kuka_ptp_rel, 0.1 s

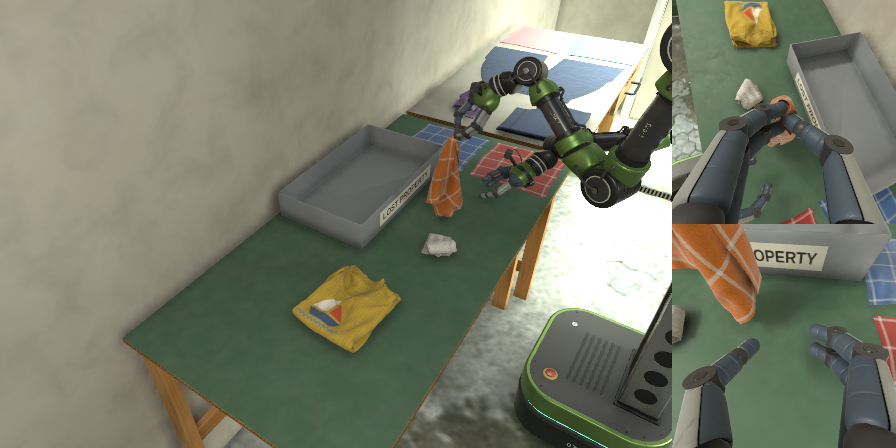R joints -40 -7 98 29 -36 81, 491 97 84, 77 15 -62, 23 -97 5, 54, tips 0 -36 146, 12 35 147, -12 35 146. L joints -22 8 120 -32 -79 158, 564 184 291, 28 60 -75, 93 -36 6, 0, tips 0 6 145, 12 -5 147, -12 -4 147. Torso joints 698. Base. Camera 50 1399 1004, 49 -61 -62, -80 -60 -4

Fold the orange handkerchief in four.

R: PTP_REL {A1 2.56, A2 1.36, A3 -1.52, A4 4.84, A5 -3.76, A6 -6.12}
R: GRIP(54.3)
